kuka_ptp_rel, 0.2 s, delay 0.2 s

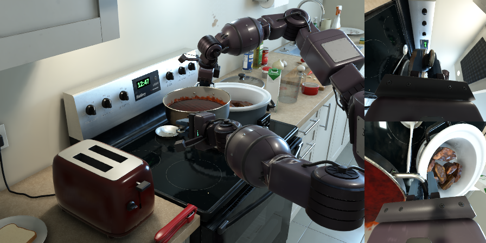R joints -28 124 34 96 -80 83 38, 545 -543 252, 1 -33 -95, -34 -89 30, 14. L joints 102 39 -81 96 16 -21 -13, 691 -149 282, 56 -81 -18, -1 -22 98, 15. Torso joints 219. Camera 845 840 778, -14 -89 -43, -99 15 0

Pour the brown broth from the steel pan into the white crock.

R: PTP_REL {A1 -0.31, A2 -2.01, A3 -0.66, A4 -4.60, A5 -1.25, A6 -0.77, A7 -8.51}
R: GRIP(0.0)
L: PTP_REL {A1 1.23, A2 -5.34, A3 1.02, A4 0.49, A5 0.24, A6 -9.09, A7 1.34}
L: GRIP(1.0)
